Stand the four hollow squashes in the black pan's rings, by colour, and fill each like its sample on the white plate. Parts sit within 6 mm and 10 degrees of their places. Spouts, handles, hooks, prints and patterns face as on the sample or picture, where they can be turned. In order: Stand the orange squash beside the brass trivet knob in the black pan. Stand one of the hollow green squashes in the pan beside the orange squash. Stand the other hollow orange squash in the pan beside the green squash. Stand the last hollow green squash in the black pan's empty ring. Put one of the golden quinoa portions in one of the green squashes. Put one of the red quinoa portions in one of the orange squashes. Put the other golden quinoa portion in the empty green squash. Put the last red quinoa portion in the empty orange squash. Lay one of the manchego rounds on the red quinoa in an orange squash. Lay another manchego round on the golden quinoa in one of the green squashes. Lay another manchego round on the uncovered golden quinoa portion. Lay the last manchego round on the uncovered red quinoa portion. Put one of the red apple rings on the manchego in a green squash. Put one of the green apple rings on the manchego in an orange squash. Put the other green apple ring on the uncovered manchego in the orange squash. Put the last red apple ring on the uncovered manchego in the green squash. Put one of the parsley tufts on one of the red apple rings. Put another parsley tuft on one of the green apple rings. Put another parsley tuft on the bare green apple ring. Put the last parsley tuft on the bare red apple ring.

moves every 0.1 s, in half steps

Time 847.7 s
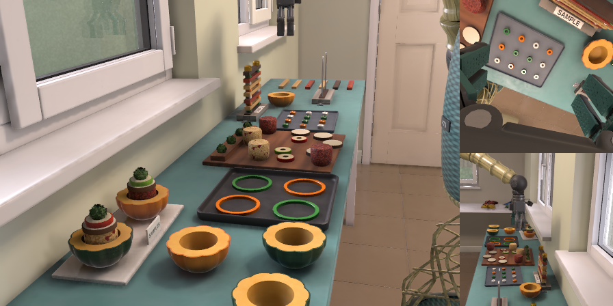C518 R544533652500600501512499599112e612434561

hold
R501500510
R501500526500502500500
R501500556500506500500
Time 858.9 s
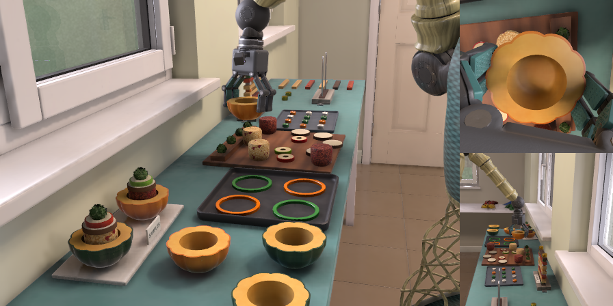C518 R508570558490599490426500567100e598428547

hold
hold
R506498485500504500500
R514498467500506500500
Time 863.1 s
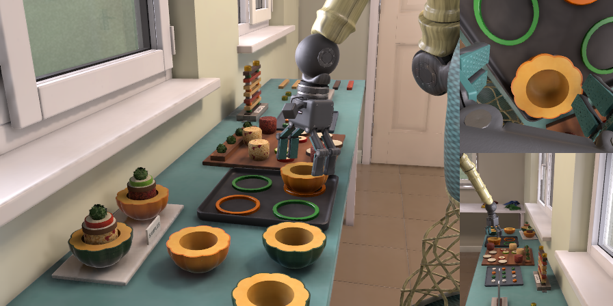C518 R534586487488599494452499588112e608433519

R477484399502494494500e465514490
R475492394502492494500e447520493
R477496395502492494500e437524495
R477498395502492494500e434528492
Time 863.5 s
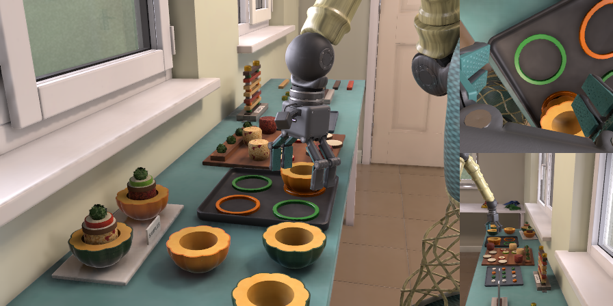C518 R529585464493600497447499585112e599438517

R477500395502492496500e434534487
R478500393502492496500e440538477
R478500393502494494500e442542473
R477500395502492494500e443546470
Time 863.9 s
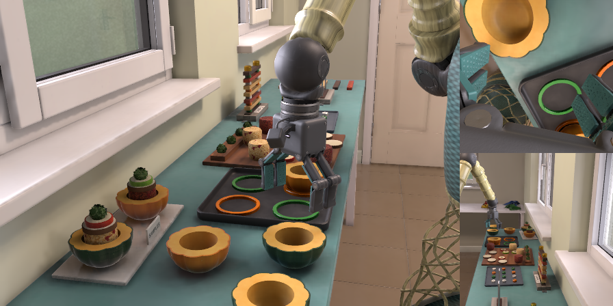C518 R524585441497600499442499582112e585446512

R478500402502492496500e455546462
R484500424500494496500
R491500449499496497500e472528484
R495500476e482514497
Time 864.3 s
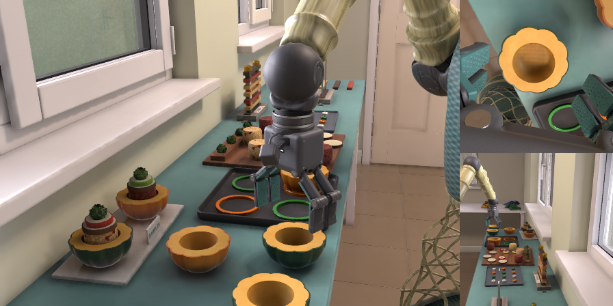C518 R521585426500600500439500579112e577454505

hold
R500498500
hold
hold
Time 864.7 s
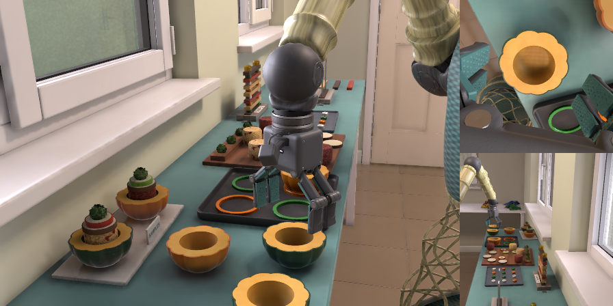C518 R521585426500600500439500579112e576455505

hold
R503520497
R504542495
R502556496501498498500
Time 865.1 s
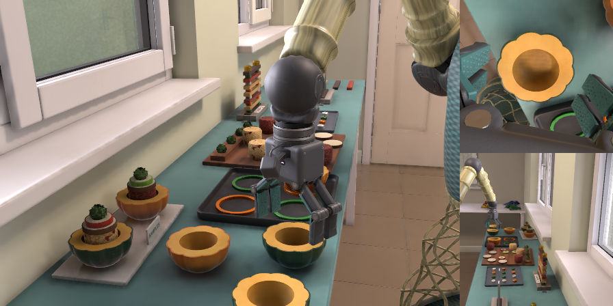C518 R521591426500600500439500579112e575457503

R501552498e473526491
R500536500e471520501
R500520500e478512506
R500506500e490504504
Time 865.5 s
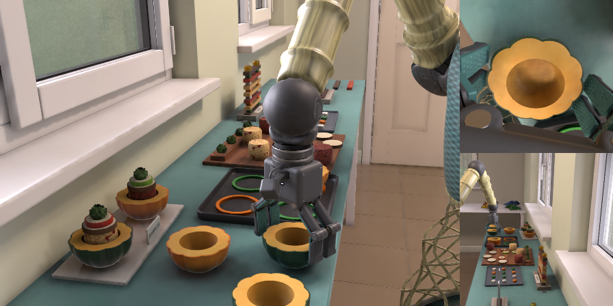C518 R521598425500600500438500579112e570461503

Re497502503
hold
R500500500500500500485
hold
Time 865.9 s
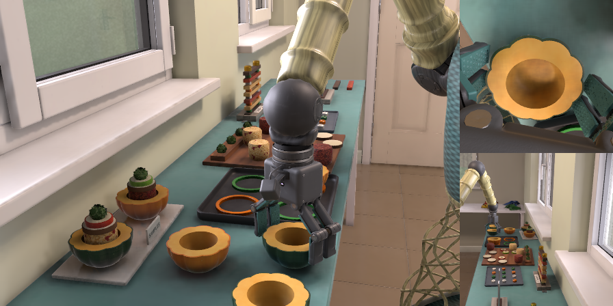C518 R521598426500600500438500579110e570462503

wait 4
R502500501500500500496
hold
hold
R500500500
hold
hold
hold
R500502500
hold
hold
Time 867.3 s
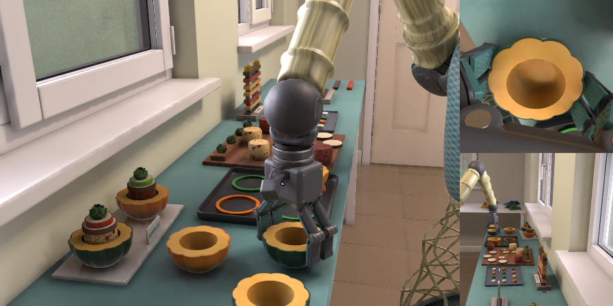C518 R521598426500600500438500579100e570462503

R500486500
R501468503
R501444518500504500500
R503432538500506500500
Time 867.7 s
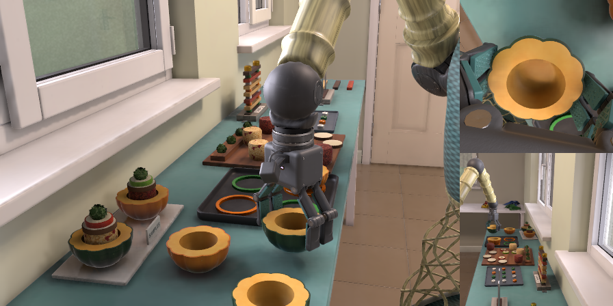C518 R521590428500600500440500580100e572458506

R507444566500508500500
R508466586500510500500
R507484596502512501500
R509492599503512499500e512464559
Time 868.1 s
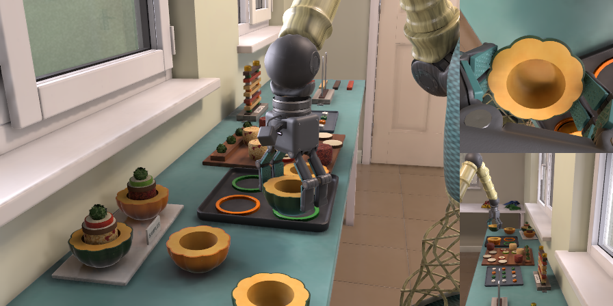C518 R523584444499600499445500584100e577447518

R509498597501512498500e508468560
R508500590500510500500e511472552
R506500570502508501500e511480537
R506498544503506499500
